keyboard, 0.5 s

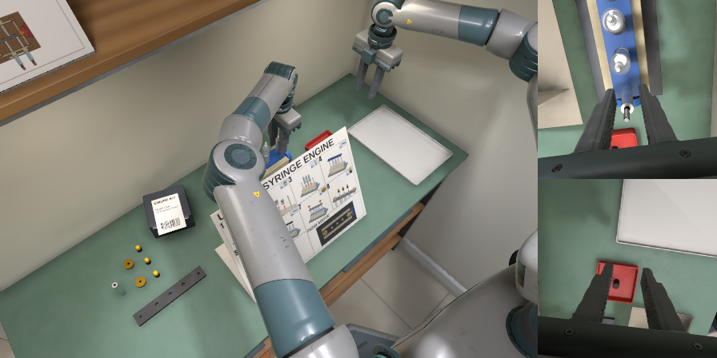R 287 758 830, -1 100 0, 64 0 -77, 38. L 27 862 703, 0 100 0, -65 0 76, 32. Base. Camera 977, 0 83 56, 100 0 0

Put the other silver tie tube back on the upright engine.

L> a2 r81 s2
